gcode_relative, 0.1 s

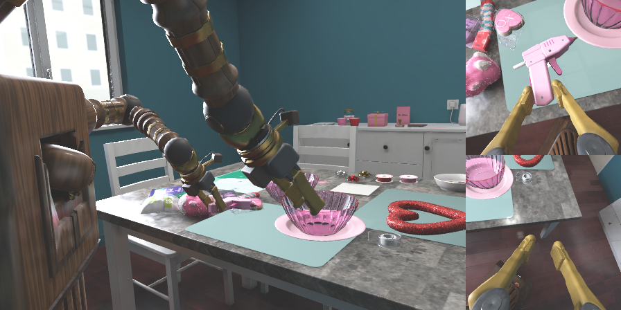R 529 -31 976, 59 24 -77, 38 -93 0, 30. L 387 398 849, 42 37 -83, 69 -72 2, 30. Camera 368 -593 1152, 8 98 -16, 99 -9 -5

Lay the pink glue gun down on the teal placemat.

T2 G91 G1 X-2.3 Y3.1 Z-13.1 A1.0 B-0.4 C-0.5 S0.1
